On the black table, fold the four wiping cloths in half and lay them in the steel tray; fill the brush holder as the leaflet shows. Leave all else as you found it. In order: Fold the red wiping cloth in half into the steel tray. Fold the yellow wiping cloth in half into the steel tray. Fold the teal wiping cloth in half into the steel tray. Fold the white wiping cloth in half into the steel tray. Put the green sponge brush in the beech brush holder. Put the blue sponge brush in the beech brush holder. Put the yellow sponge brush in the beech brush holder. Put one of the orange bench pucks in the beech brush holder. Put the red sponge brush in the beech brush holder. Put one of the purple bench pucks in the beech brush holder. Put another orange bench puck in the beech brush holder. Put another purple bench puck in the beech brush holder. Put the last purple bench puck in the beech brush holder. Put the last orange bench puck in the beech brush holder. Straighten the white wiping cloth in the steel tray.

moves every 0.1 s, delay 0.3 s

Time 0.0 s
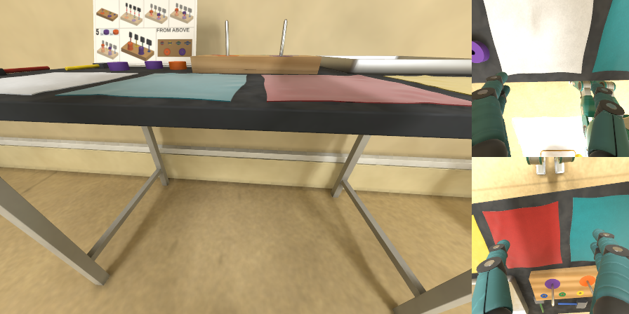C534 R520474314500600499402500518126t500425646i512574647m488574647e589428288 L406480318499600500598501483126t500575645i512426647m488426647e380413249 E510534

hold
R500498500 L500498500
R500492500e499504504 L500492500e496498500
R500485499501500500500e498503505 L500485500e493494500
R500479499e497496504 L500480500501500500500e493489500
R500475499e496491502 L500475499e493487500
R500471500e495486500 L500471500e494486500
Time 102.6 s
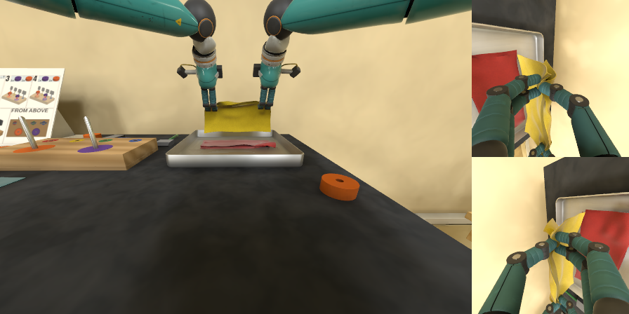C520 R526503392500572569500569428000t500502643i512515644m488513646e578465299 L479502393500572570499430572000t500491641i512478645m488479645e428463300 E500520

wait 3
R500503498 L500503498
R500506495 L500506495
R501510491 L500510491
R501512489 L501512489499500500500
R501513488e510503497 L500513487
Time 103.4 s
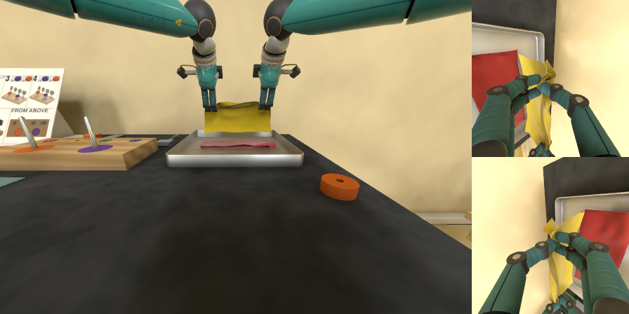C520 R526504391500572569500569428000t500502643i512515644m488513646e578465299 L479502393500572570499430572000t500491641i512478645m488479645e428463300 E500520

R500511487499500501500 L500511486499500500500
R500509485 L499510485
R500509484498500500500 L500509485498501500500
R500508484 L500508485
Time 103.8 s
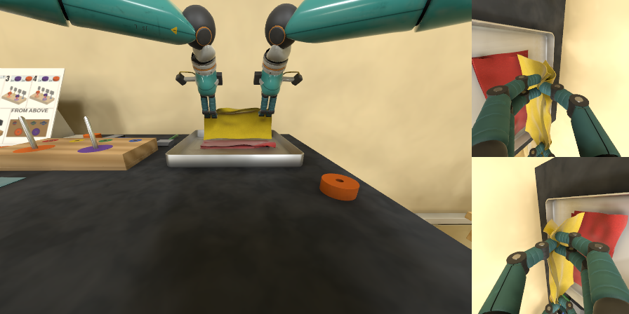C520 R526509387500572569500569428000t500502643i512515644m488513646e582467298 L479507388500572569499431572000t500491641i512478645m488479645e425465299 E500520

R500507485498499500500 L500507484498500500500
R501508484498500500500 L500507484498499500500
R500508484498500500500 L500507484497500500500
R500508484497500500500 L500508484497500500500
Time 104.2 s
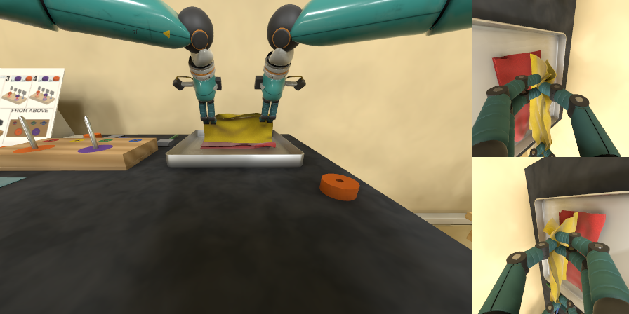C520 R526513379499574567500567426000t500502643i512515644m488513646e587469296 L479512380500574567500433574000t500491641i512478645m488479645e420467298 E500520

R500508485497500500500 L500508485497500500500
R500508485497500500500 L500509485497500500500
R500508485496500500500 L500509485497500500500e495499498
R500509485496500500500 L500509485496500500500
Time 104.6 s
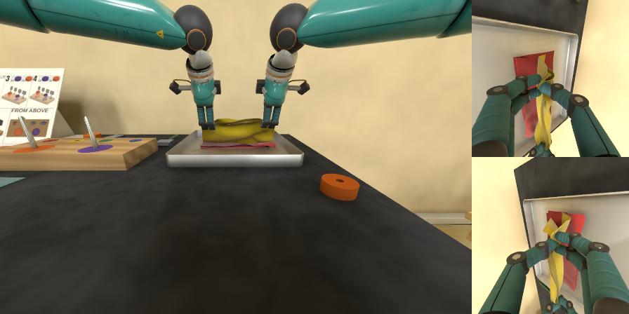C520 R526516372499576565500565424000t500502643i512515644m488513646e589470295 L479515374500576565500435576000t500491641i512478645m488479645e418467297 E500520

R501509485496500500500 L500508485496500500500
R501510484496500500500 L500509484496500500500
R500508485497500500500 L500508485496500500500
R500508485496500500500 L500508485496500500500
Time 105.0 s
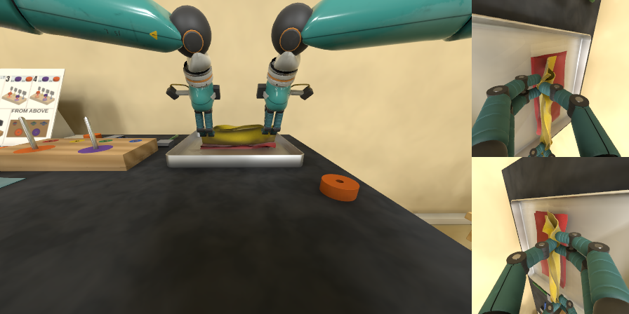C520 R523521368499579561500561421000t500502643i512515644m488513646e588472297 L477519369500580561500439580000t500491641i512478645m488479645e413468299 E500520

R500509485495500500500 L500509485496500500500
R500509485495500499500 L500509485495500500500
R500509485495500499500 L500509485495500500500
R500509486495500500500 L500509485495500500500
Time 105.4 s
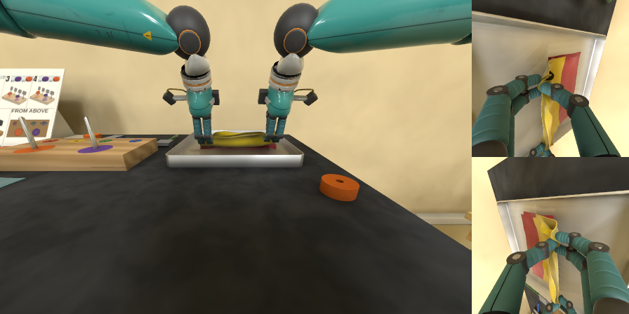C520 R523525361499583556500556417000t500502643i512515644m488513646e590473296 L477523362500583556500444583000t500491641i512478645m488479645e411470298 E500520

R500509486495500500500 L500509486495500500500
R500507489496500500500 L500507489496500500500
R501505492497500500500 L500505492497500500500
R501503496 L500503496
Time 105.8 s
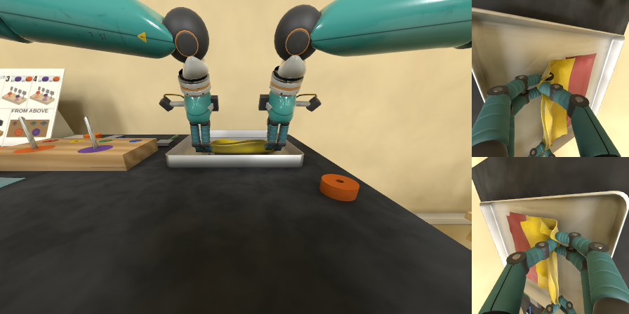C520 R523529354500587550501550413000t500502643i512515644m488513646e591474296 L477527356500587550500450587000t500491640i512478645m488479645e410471297 E500520

R500501498
L500500500
hold
Li500514496
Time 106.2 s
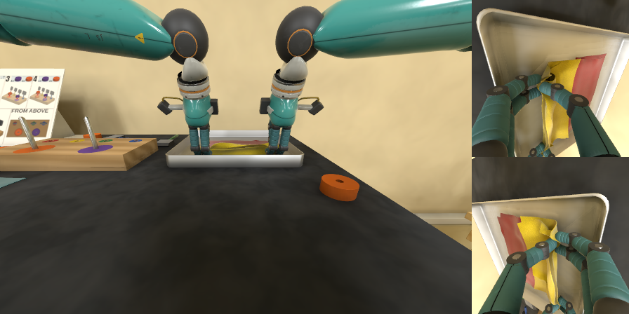C520 R523531351500588547501547412000t500502643i512515644m488513646e592475295 L477529353500588547500453588000t500491641i512478645m488479645e409472297 E500520

Rt500510492i500493498m500486494 Lt500495494i500511497m500511497
Rt500492500i500500501m500498499 Lt500515502i500506500m500505500
Rt500479502i500505502m500506500 Lt500526504i500502501m500501501
Rt500477503i500506503m500509501 Lt500529506i500500502m500499502
Rt500481502i500506502 Lt500521504
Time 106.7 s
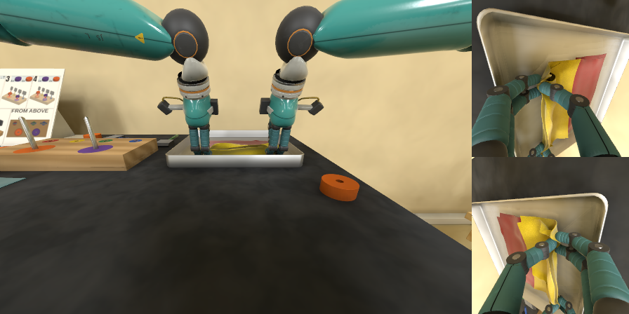C520 R523531351500588547501547412000t500500643i512515644m488512645e592475295 L477529353500588547500453588000t500494640i512480645m488480645e409472297 E500520

Rt500492501i500503501 Lt500539504i500506499m500505499
Ri500501500 Lt500519502i500501500m500501500
Rt500501500 Lt500495498i500499500m500499500
hold
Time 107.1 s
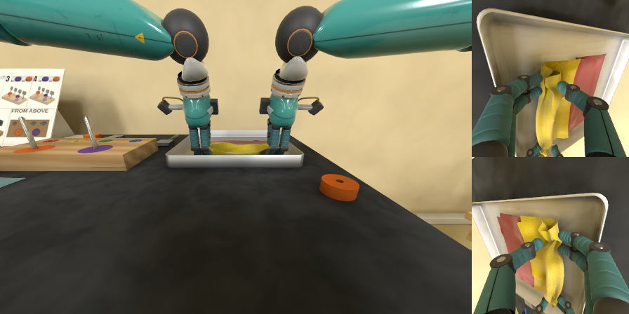C520 R523531351500588547501547412026t500477645i512521647m488520646e592475295 L477529353500588547500453588029t500526647i512481647m488480646e409472297 E500520

hold
hold
hold
R500498499 L500498498
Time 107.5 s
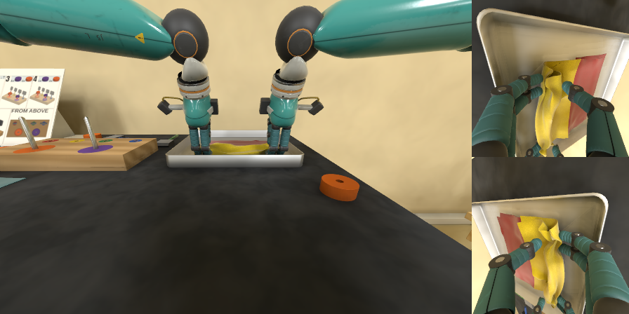C520 R523531351500588547501547412026t500478645i512521646m488521646e592475295 L477529353500588547500453588026t500523646i512480647m488480646e409472297 E500520

R500495498 L500495497499499500500
R500492496499500500500 L500492496
R500491495497500500500t500495500i500504500m500504500 L500491495498500500500t500504500i500495500m500496500
R499489496496500500500 L500490495496500500500t500505500m500495500
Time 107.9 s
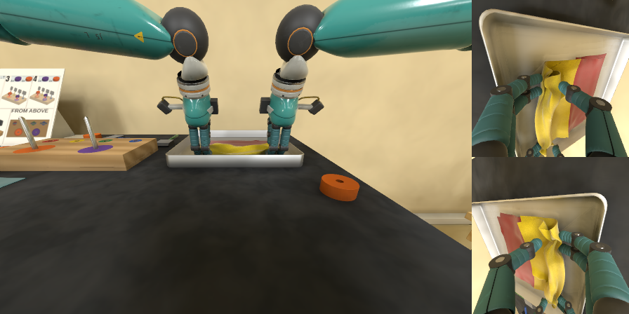C520 R523530351500588547501547412026t500478645i512521646m488521646e592475295 L477528352500588547500453588025t500522645i512480647m488480646e409472297 E500520

R499488497495500500500t500496500i500504500 L499489496495499500500
R500489497493500500500 L499488498493500500500
R500489498492500500500 L500488498492500500500
R500488498492500500500 L500488498492500500500
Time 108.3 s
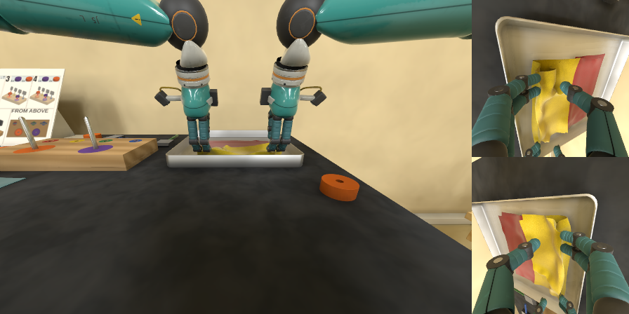C520 R523526349500590543501543410032t500474645i512524646m488524646e592472295 L477524350499590543499457590032t500525645i512476647m488476646e409470297 E500520

R500488498492500500500 L500489499492500500500e507490503
R500490499493500500500e495491503 L500491499493500500500
R500493499495500500500 L501493499495500500500
hold
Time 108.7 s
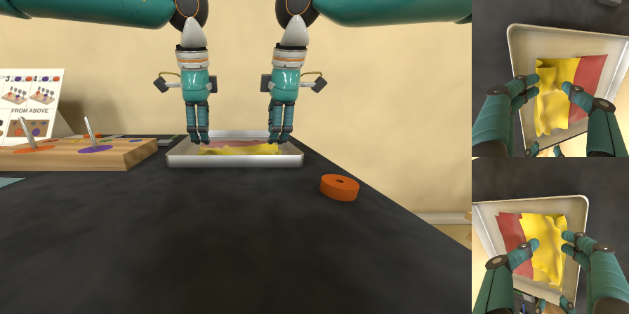C520 R523521348499595532501532405034t500474645i512525647m488525646e590469296 L477519349500595532499468595034t500526645i512475647m488475646e410466298 E500520

R500499500499500500500 L500498500499500500500
L500500500
hold
Lt500504500i500495500m500496500
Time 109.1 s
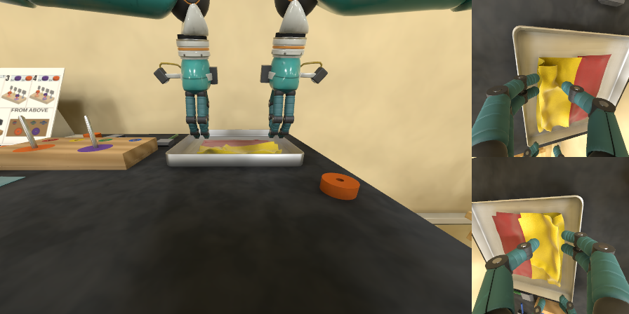C520 R526517345499596526500526404034t500474645i512525647m488525646e591465294 L480516346500597526499474597034t500526645i512475647m488475646e415463296 E500520

L500500502t500513500i500487500m500487500
L500499506501499500500t500520500i500479500m500479500
L500497509502499500500t500526500i500474500m500474500
L500496511502499500500t500526500i500472500m500472500
L500496513503499500500t500528500i500474500m500476501
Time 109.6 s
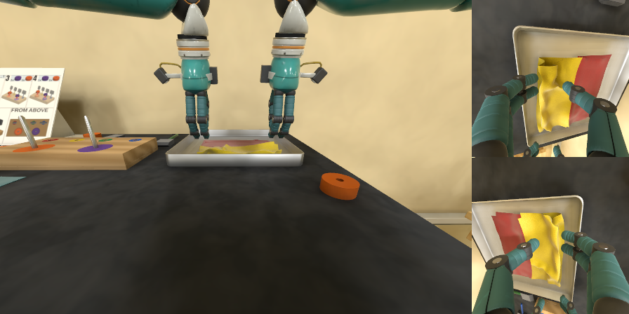C520 R526517345500597526500526403034t500474645i512525647m488525646e591465295 L480515347500597526499474597048t500533646i512468647m488468647e415463297 E500520

L500496513503499500500i500479499m500481500
L500496512502499501500t500512500i500486499m500487499
L500496512502499500500t500507499m500492499
L500497512502499500500
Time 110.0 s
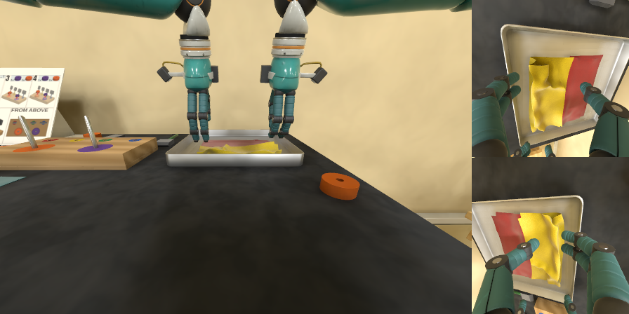C520 R526517345500597526500526403034t500474645i512525647m488525646e591465295 L480514351500596529498471596104t500561646i512440648m488440647e417462297 E500520

L500496513503498500500t500502500
L501496513
L501496512502499500500
L501497512503499500500t500499500
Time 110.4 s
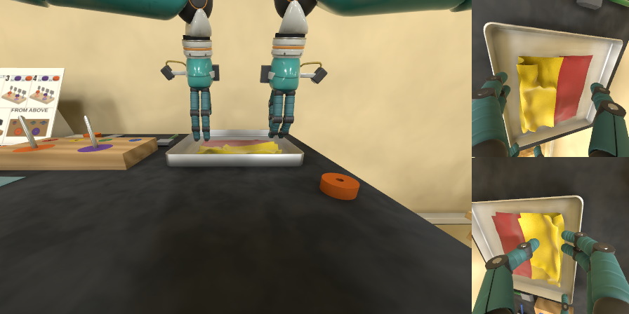C520 R526517345500597526500526403034t500474645i512525647m488525646e591465295 L480512357499595531496469595126t500575645i512426646m488426646e419462298 E500520

L500497512503499500500
L500498512502499500500
L500500512
L500503511501499501500
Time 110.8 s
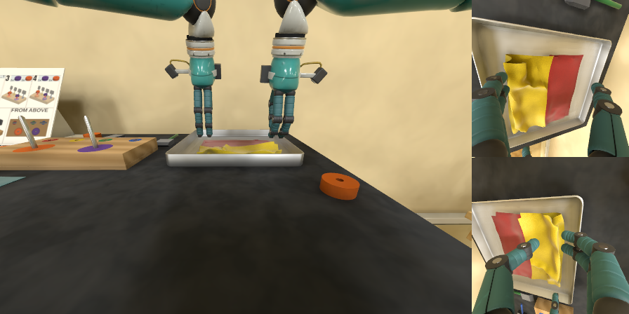C520 R526517345500597526500526403034t500474645i512525647m488525646e591465295 L480511362498594535494465593126t500575646i512426646m488426647e422461299 E500520

L500505510
L501507509501500500500
L500509509
L500510509
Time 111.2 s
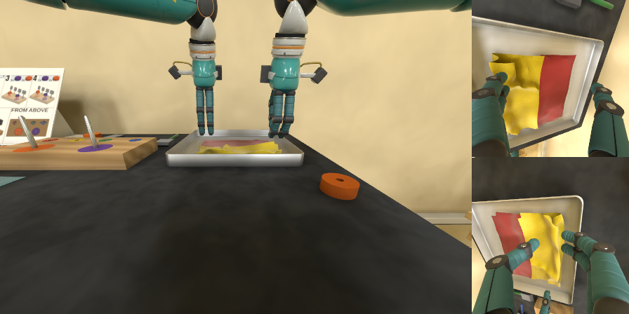C520 R526517345500597526500526403034t500474645i512525647m488525646e591465295 L480511368497593537493463593126t500575646i512426647m488426647e426462300 E500520

L500510509
L500510508
L500509508
L500507507
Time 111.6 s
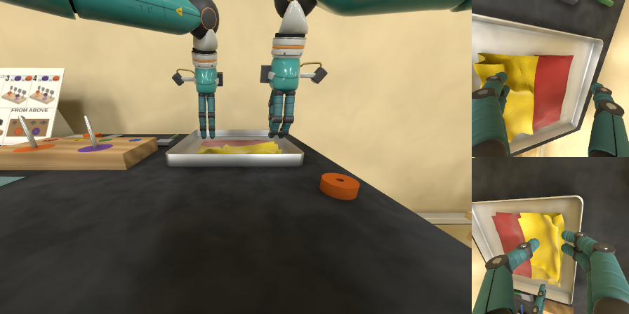C520 R526517345500597526500526403034t500474645i512525647m488525646e591465295 L480515372497593537493463592126t500575646i512426647m488426647e428464300 E500520

L500505505
L500502503
hold
hold
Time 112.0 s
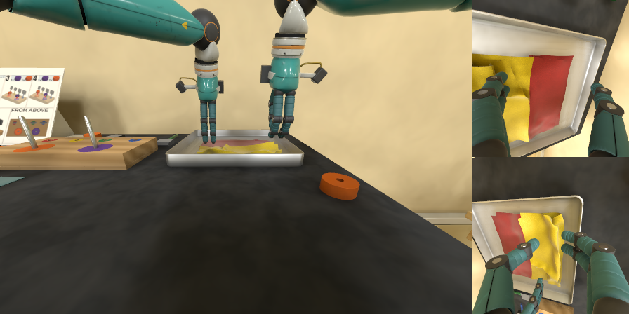C520 R526517345500597526500526403034t500474645i512525647m488525646e591465295 L480518375497593537493463592126t500575646i512426647m488426647e430466300 E500520

L500502500
L500505499
L500509499
L500510499
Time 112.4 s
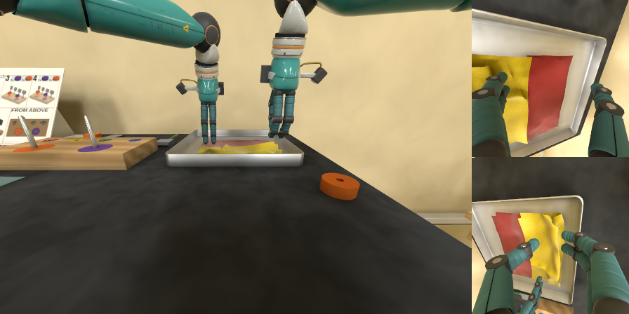C520 R526517345500597526500526403034t500474645i512525647m488525646e591465295 L480519376497593537493462592126t500575646i512426647m488426647e431466301 E500520

L500509499
L500506499
hold
hold
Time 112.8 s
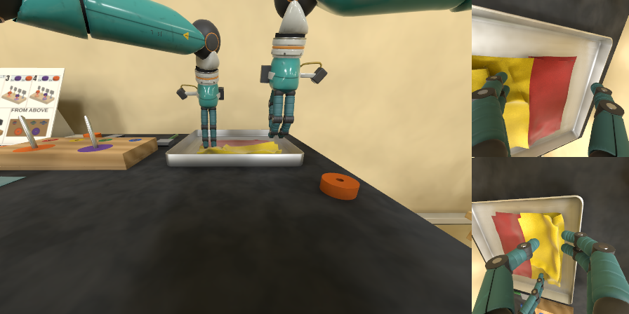C520 R526517345500597526500526403034t500474645i512525647m488525646e591465295 L480523376497593537493462592126t500575646i512426647m488426647e431468300 E500520

L500500500
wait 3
L500501500
hold
L500502500
hold
L500501500
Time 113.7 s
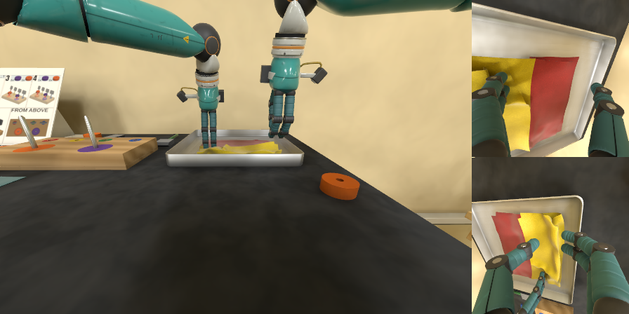C520 R526517345500597526500526403034t500474645i512525647m488525646e591465295 L480524375497593537493462592126t500575646i512426647m488426647e431469300 E500520

L500501500
L500501501
L500501503
L500501504
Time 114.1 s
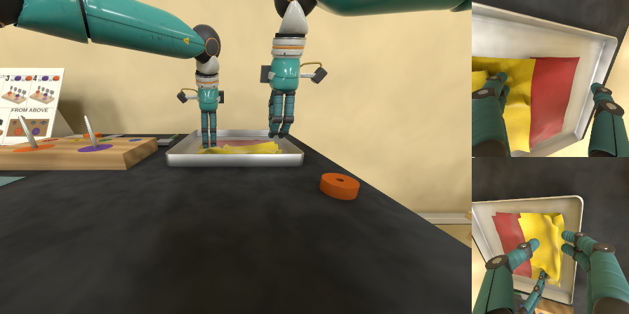C520 R526517345500597526500526403034t500474645i512525647m488525646e591465295 L480525375497593537493462592126t500575646i512426647m488426647e431469300 E500520

L500501505
L500501506
L500501506
L499501506m500501500
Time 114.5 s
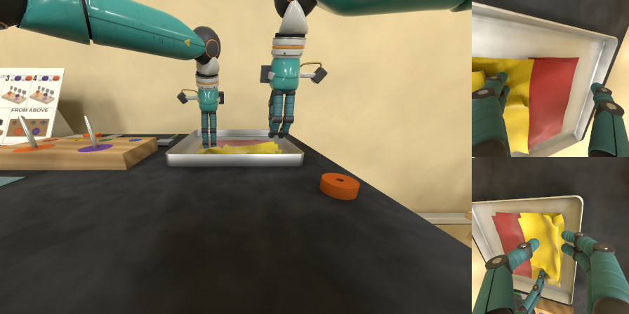C520 R526517345500597526500526403034t500474645i512525647m488525646e591465295 L480525376497593537493463592126t500575646i512426647m488426647e431469301 E500520

L499502506
L499502505
L500501504i500501500
L500501502
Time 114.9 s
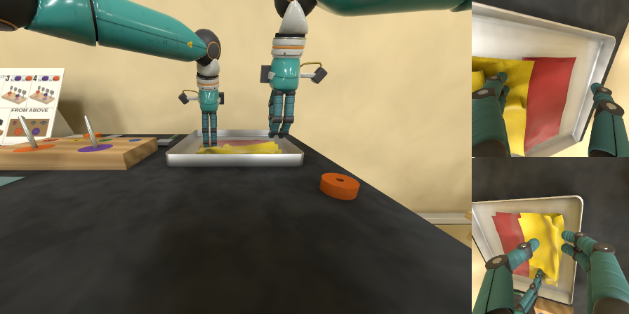C520 R526517345500597526500526403034t500474645i512525647m488525646e591465295 L480525379497593537493463593126t500575646i512426646m488425646e434469301 E500520

Lm500502501
hold
Rt500504500i500496500m500496500
R499500501499503502500t500512500i500488500m500489500
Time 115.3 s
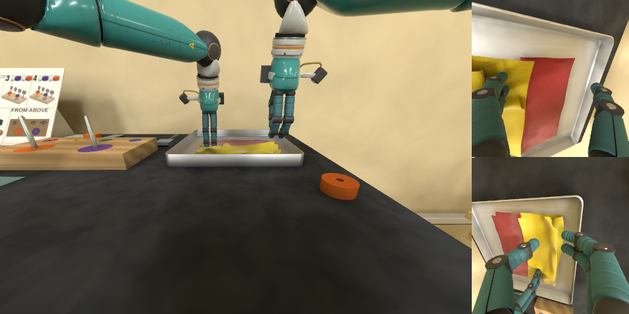C520 R526517345500597526500526403034t500474645i512525647m488525646e591465295 L480526380497593537493463593126t500575646i512426646m488425646e436470301 E500520

R497500501498506504500m500489500
R495501501497510506500i500492500 Lm500502501
R494501501497512507500t500507497i500495498m500495498
R494500502496513508500t500503500i500497500m500497500 Li500500501
R493500502496514509500t500506498i500495499m500496499
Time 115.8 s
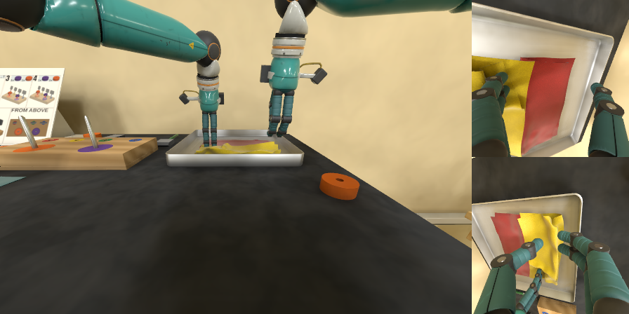C520 R525517345497597524493524403015t500484645i512516647m488516647e591466295 L480526380497593537493463593126t500575646i512426646m488426646e435470301 E500520

R493501502496514509500t500513494i500489496m500490496
R494501501496513509500t500499500i500499500m500500501
R494500501497513508500t500506498i500495498m500495498
R494500502497513508500t500493505i500504503m500503503
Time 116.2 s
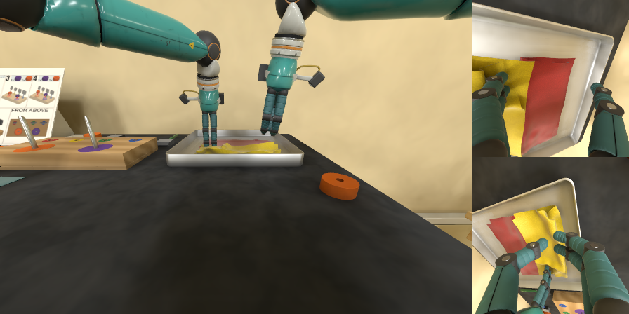C520 R522517346490597520471516406005t500490644i512511646m488511646e590469295 L480525380497593537493463593126t500575646i512426647m488426647e435470301 E500520

R494501502496513509500t500501500i500499500m500499500 Li500500499
R494501501496514509500t500494503i500504502m500503502
R494501501496514508500
R493501501496513508500
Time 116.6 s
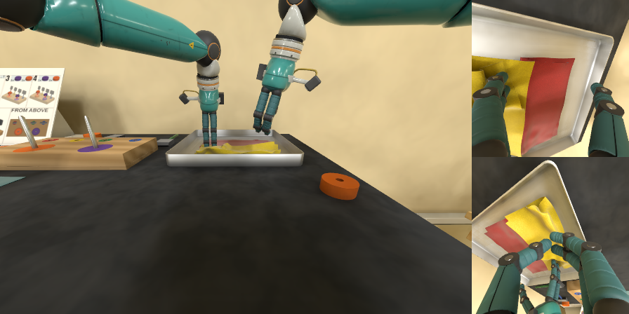C520 R519518346482597518453508412000t500494643i512507645m488508645e591470295 L480525380497593537493463593126t500575646i512426647m488426647e435470301 E500520

R493501501496513509500 Li500499500
R494501501496513509500
R494501501496513509500e504503497
R493500501497513509500
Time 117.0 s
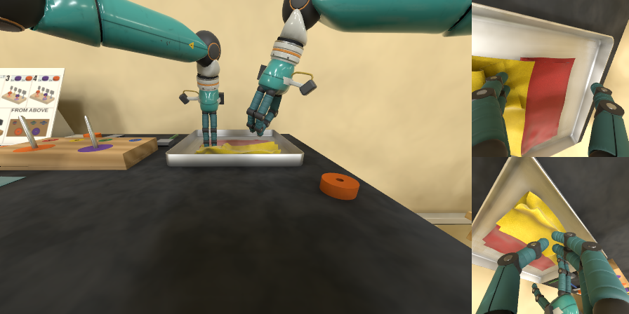C520 R516518347474595517436496424005t500489645i512510646m488510646e591473294 L480525380497593537493463593126t500575646i512426646m488426647e435470301 E500520

R494501501497514508500
R494502501496514508500
R494500502496513509500
R494501501496513509500
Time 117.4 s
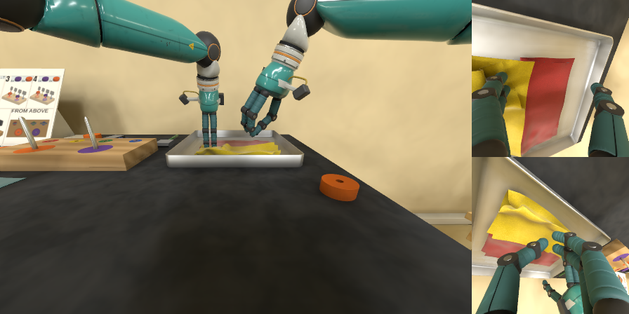C520 R510519349464591518422481441005t500488646i512511646m488510647e591477295 L477527383497593537492463593126t500575646i512426647m488426647e433470303 E500520

R494501501496513508500
R493501501496513508500
R493501500496514509500
R493501501496514509500 Lm500501500
